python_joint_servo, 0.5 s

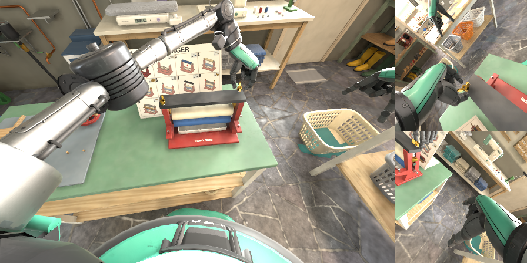R joints 65 94 -58 103 102 -56 -14, 465 -437 252, 0 1 -100, 93 36 0, 72, tips 15 -12 123, 16 105 124, 6 44 75, -10 40 68, -22 38 63. L joints 88 -2 -73 39 106 -77 -62, 562 -101 218, -3 0 -100, 15 99 -1, 14, tips 15 -26 124, 15 -68 125, 6 -43 74, -10 -40 66, -21 -39 59. Torso joints 282. Base. Head 6 50. Camera 113 8 546, 57 7 -82, 11 -99 -1
right.servo_j([1.142, 1.648, -1.015, 1.798, 1.779, -0.974, -0.248])
right.gripper.move(0.072)
right.move_thumb(0.015, -0.012, 0.123)
right.move_index(0.016, 0.105, 0.124)
right.move_middle(0.006, 0.044, 0.075)
right.move_ring(-0.010, 0.040, 0.068)
right.move_little(-0.022, 0.038, 0.063)
left.servo_j([1.530, -0.029, -1.282, 0.677, 1.849, -1.350, -1.083])
left.gripper.move(0.014)
left.move_thumb(0.015, -0.026, 0.124)
left.move_index(0.015, -0.068, 0.125)
left.move_middle(0.006, -0.043, 0.074)
left.move_ring(-0.010, -0.040, 0.066)
left.move_little(-0.021, -0.039, 0.059)
torso.move(0.282)
base.move(0.000, 0.000, 0.000)
head.move(0.106, 0.871)

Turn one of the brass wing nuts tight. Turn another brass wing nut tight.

right.servo_j([1.154, 1.557, -0.978, 1.848, 1.698, -1.021, -0.159])
right.gripper.move(0.052)
right.move_thumb(0.015, 0.003, 0.124)
right.move_index(0.016, 0.090, 0.125)
right.move_ring(-0.010, 0.040, 0.067)
right.move_little(-0.021, 0.039, 0.060)
left.servo_j([1.596, -0.008, -1.252, 0.709, 1.863, -1.411, -1.036])
left.move_thumb(0.015, -0.027, 0.124)
left.move_index(0.015, -0.067, 0.125)
